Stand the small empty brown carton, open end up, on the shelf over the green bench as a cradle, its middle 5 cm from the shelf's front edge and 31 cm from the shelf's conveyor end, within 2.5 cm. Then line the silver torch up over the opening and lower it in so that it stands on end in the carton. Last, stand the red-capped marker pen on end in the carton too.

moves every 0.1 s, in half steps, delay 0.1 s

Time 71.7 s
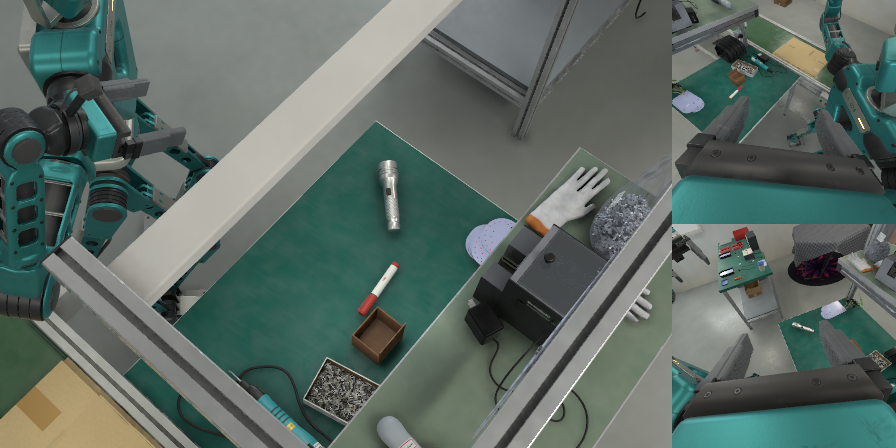C564 R438733410571548551558500419094e382774357 L463738511485552416402503519094e439766592

hold
R513502501499498503500
R535506504500494504500
R563510506500490504500
R586510505501488506500
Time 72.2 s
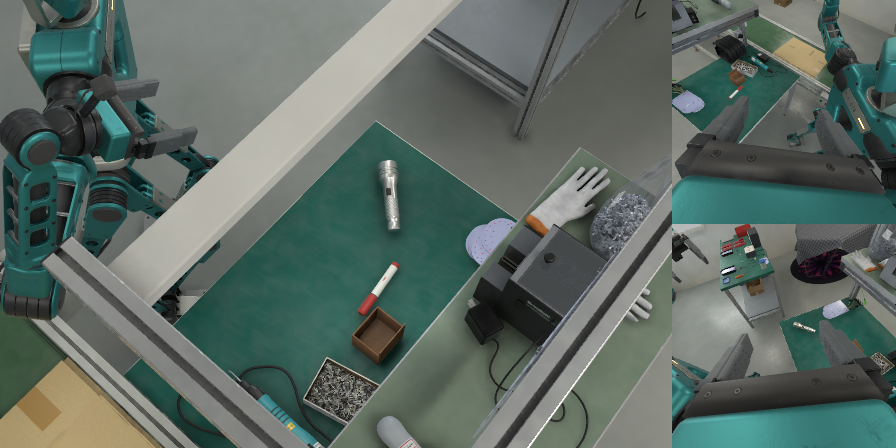C564 R443734411569549553561501421094e385773357 L463738511485552416402503519094e439766592

R600512506505488504500
R606514507508488502500
R602516505511488498500
R604520503513488494500
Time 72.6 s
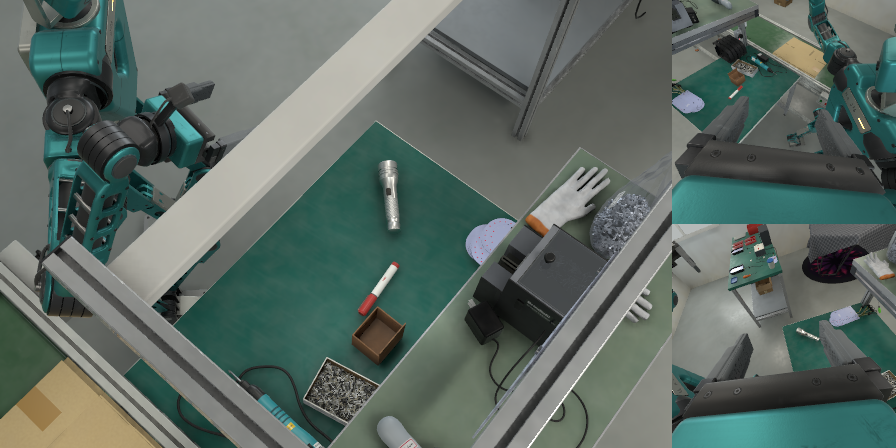C564 R465737412561549562568507427094e399774358 L462738511485553416402503519094e439766592

R603528502516490492500
R597536501519490488500
R593544498521492484500
R589550496523494483500
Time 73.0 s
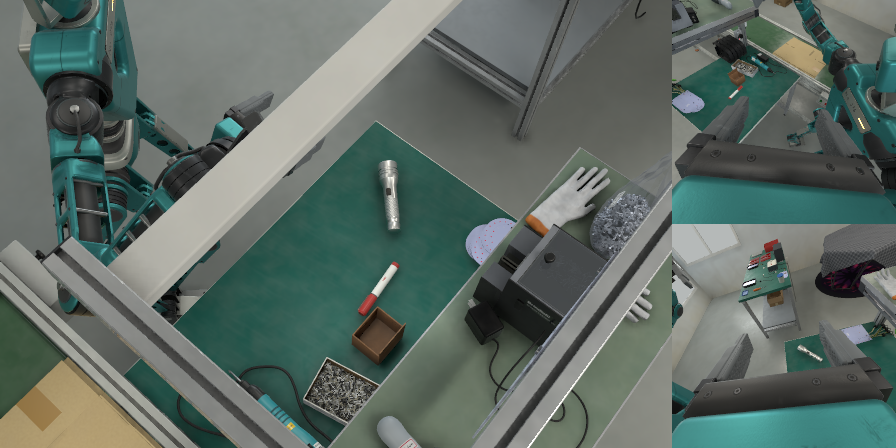C564 R488744413558536573575511435094e406776359 L463738511485553416402503519094e439766592

R584556490523498483500
R579564486523504481500
R573570480522512482500
R567576475518520484500
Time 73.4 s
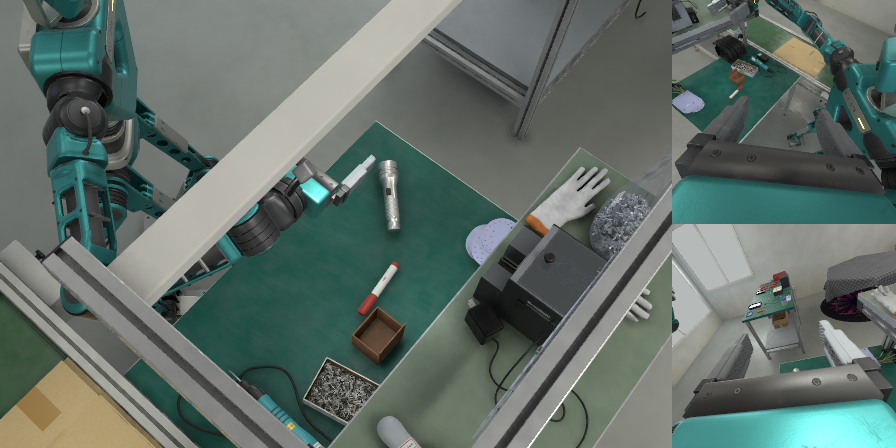C564 R506758411562514577577512437094e406781359 L463738511485552416402503519094e439766592

R560582472516526488500
R554588469514532492500e489506497
R543592471508534497500
R532594473503536505500
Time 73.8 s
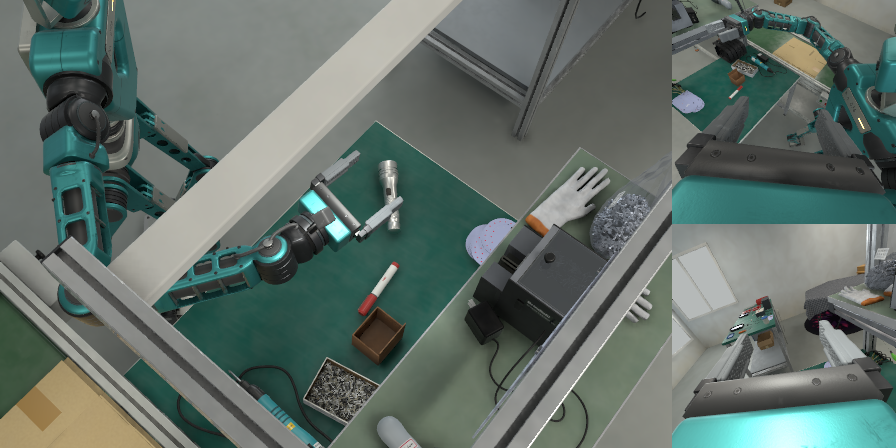C564 R519777404577501564563514424094e404783358 L463738511485552416402503519094e439766592

R523594476502536511500
R514590477500536512500
R506590480498534515500
R501588478498534515500
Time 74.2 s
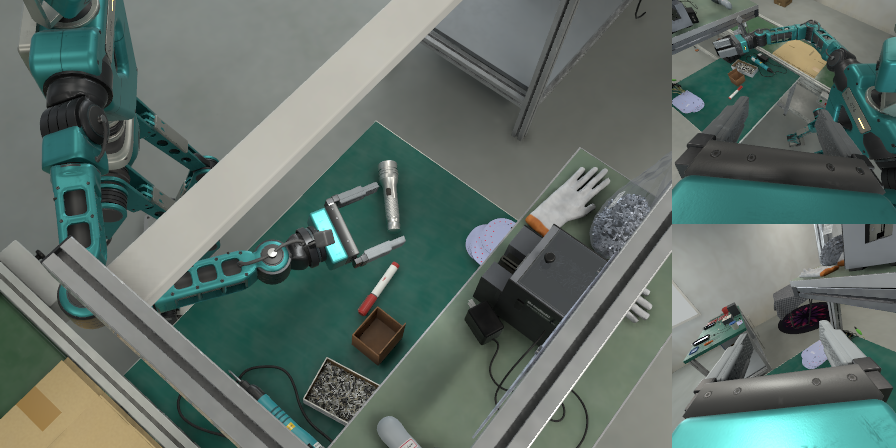C564 R523797399591507540539519410094e402786358 L463738511485552416402503519094e439766592

R495582477499534513500
R490580476497536514500
R484576475497536514500
R480574475499536513500
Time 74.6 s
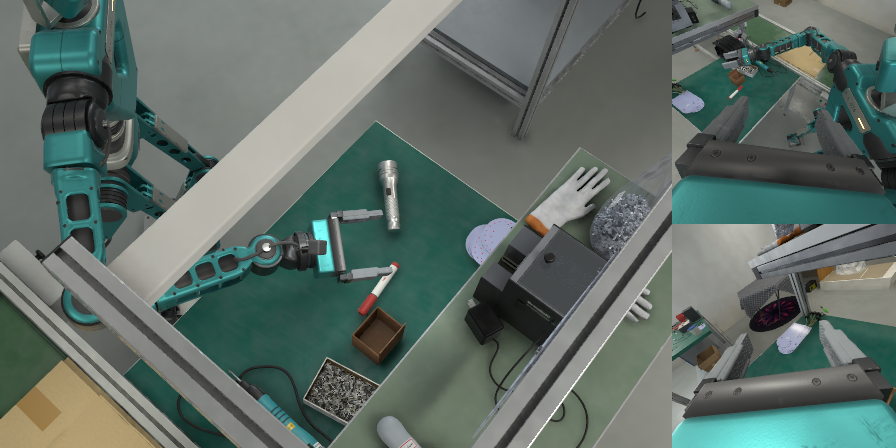C564 R522816394597518515511520403094e401794359 L463738511485553416402503519094e439766592

R477572474499536513500
R473570477499534513500
R473566479497534514500
R474562481498534515500
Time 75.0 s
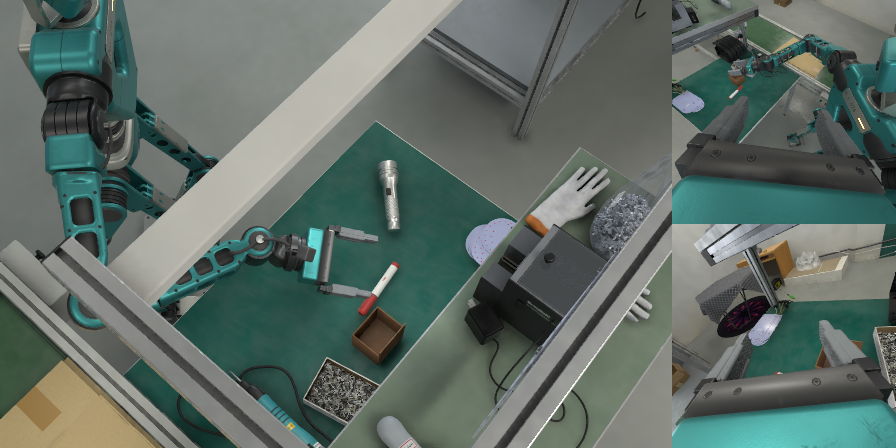C564 R516832389595527488483518403094e399802361 L463738511485553416402503519094e439766592

R475560483497532518500
R477556486498530523500
R479552489499530524500
R483548492500528523500
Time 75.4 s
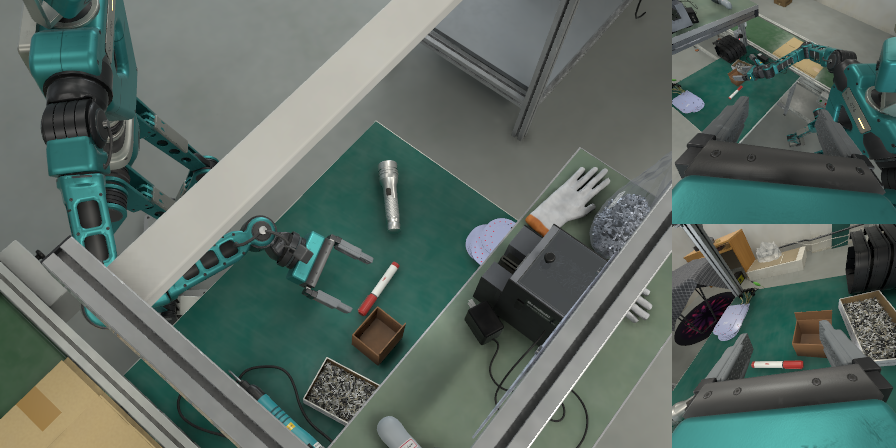C564 R511843386586539468461513409094e402811365 L462738511485553416402503519094e439766592

R487544494500526523500
R490538495500524523500e528540534
R492530495500520519500
R495522496499514513500
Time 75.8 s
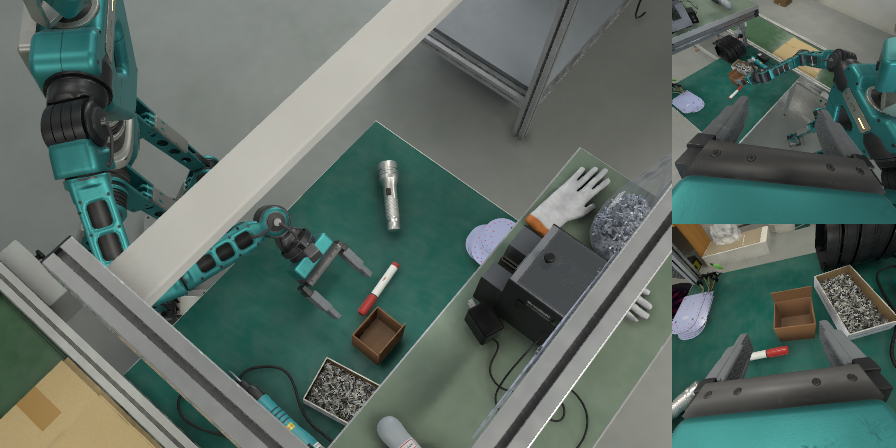C564 R508854384568554451440503420094e407820372 L463738511485553416402503519094e439766592

R498510497500508507500
R498504501
R500500500
hold
hold
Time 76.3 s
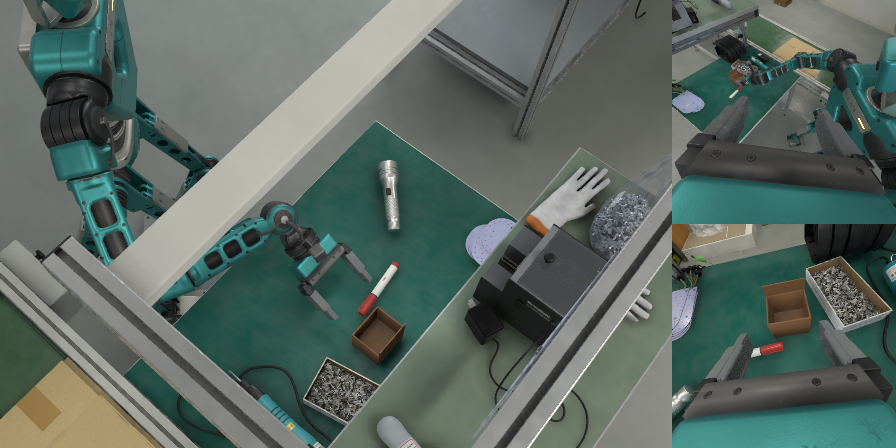C564 R507856384563557447436500423094e410822375 L463738511485553416402503519094e439766592

R505510490
R514524477500502500500
R524536466
R533540463500502500500
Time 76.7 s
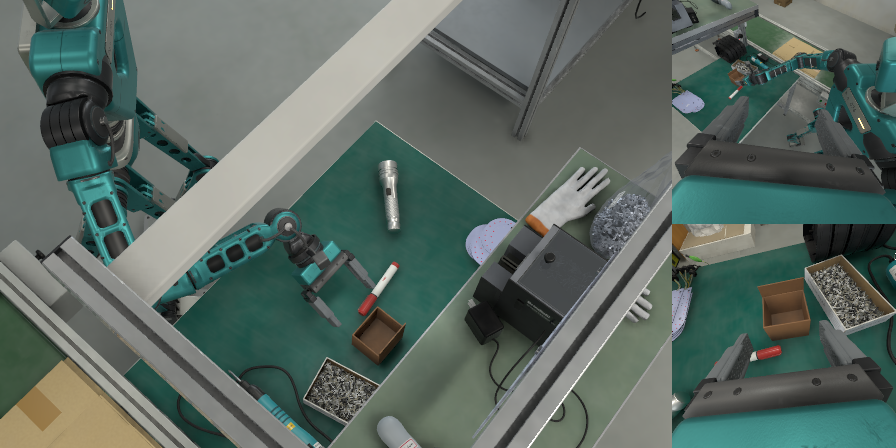C564 R510860380562557447435500424094e410823375 L462738511485552416402503519094e439766592

R538540462
R540538466
R534532472
R526524477
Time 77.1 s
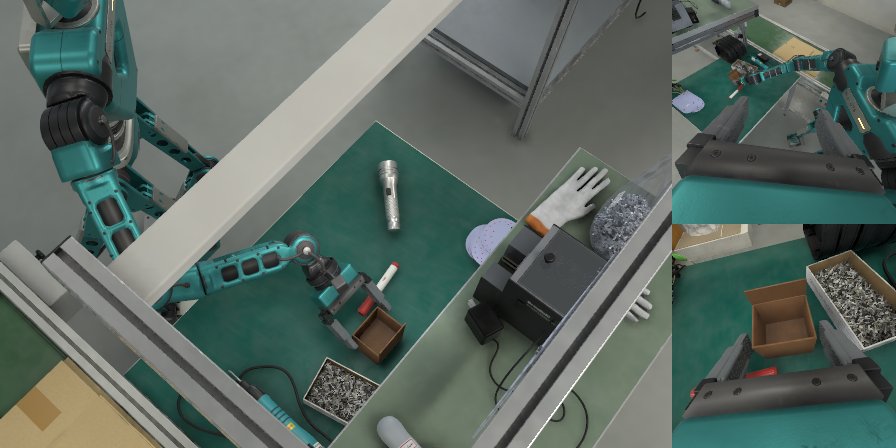C564 R518868372562557446434500425094e414825379 L463738511485553416402503519094e439766592

R517516485
hold
hold
hold
